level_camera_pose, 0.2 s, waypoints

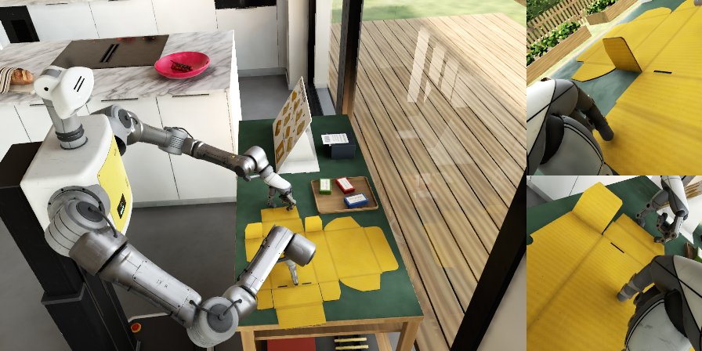R 35 1133 941, 1 100 2, -11 -2 99, 75, tips 8 -13 132, 16 110 135, 6 47 80, -11 44 72. L 16 1141 1243, 4 98 -17, -91 11 40, 27, tips 15 -20 122, 17 -79 124, 7 -47 81, -11 -44 71. Base. Camera 1967, -3 61 79, 100 5 0
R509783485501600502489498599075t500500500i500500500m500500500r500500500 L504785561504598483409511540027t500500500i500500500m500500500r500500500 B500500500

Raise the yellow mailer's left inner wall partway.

R508787485500600500489500599061t501508502i501488503 L504785559504598483409511540014t501497500
